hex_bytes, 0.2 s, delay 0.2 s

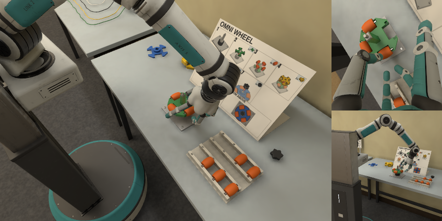R 77 612 498, -22 92 33, 51 40 -76, 40, tips 0 -28 147, 101 -33 139, 17 23 146, -17 22 146, -98 -32 141. Base. Camera 711, -4 77 63, 100 5 0

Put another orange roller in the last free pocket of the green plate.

7159857FD536820800BE98008008008297EF7DC8008008008008008007EB7F87EC800800800
